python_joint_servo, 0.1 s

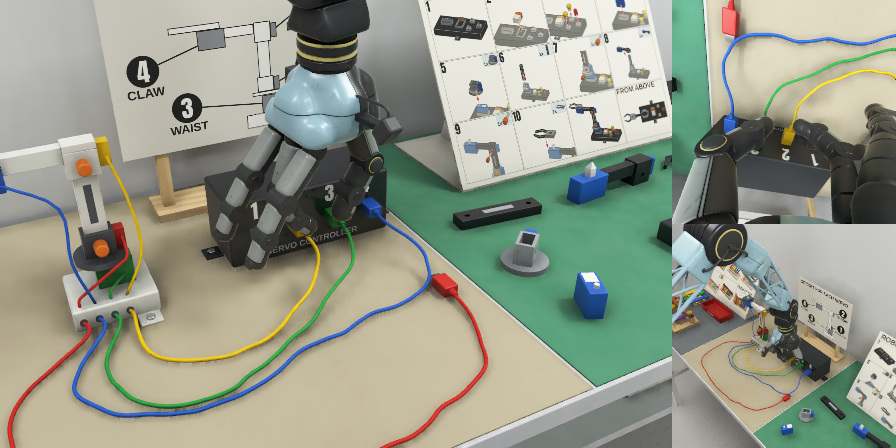R joints 27 48 12 101 -19 28 -82, 725 -219 79, 8 -3 -100, 18 98 -1, 25, tips 0 -26 175, 30 109 169, 0 23 177, -30 111 168. Torso joints 582. Camera 241 288 465, 59 -64 -50, -74 -67 -2
arm.servo_j([0.478, 0.843, 0.214, 1.760, -0.340, 0.487, -1.435])
arm.gripper.move(0.025)
arm.move_thumb(0.000, -0.026, 0.175)
arm.move_index(0.030, 0.109, 0.169)
arm.move_middle(0.000, 0.023, 0.177)
arm.move_ring(-0.030, 0.111, 0.168)
torso.move(0.582)

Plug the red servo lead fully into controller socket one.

arm.servo_j([0.540, 0.794, 0.229, 1.865, -0.357, 0.438, -1.484])
arm.gripper.move(0.027)
arm.move_thumb(0.000, -0.027, 0.175)
arm.move_index(0.030, 0.122, 0.159)
arm.move_ring(-0.030, 0.123, 0.158)
